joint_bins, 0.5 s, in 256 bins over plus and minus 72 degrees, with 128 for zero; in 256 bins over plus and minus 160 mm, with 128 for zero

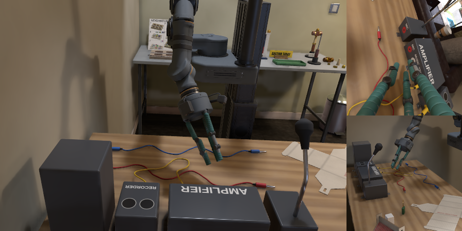R joints -12 -78 57 101 -44 -32 122, 96 587 114, -38 59 -72, -40 59 70, 31. Torso joints 785. Base. Camera 234 1310 588, -1 -91 -43, -100 -1 5

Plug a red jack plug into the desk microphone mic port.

106 152 134 122 88 111 142 62 128 128 128 128
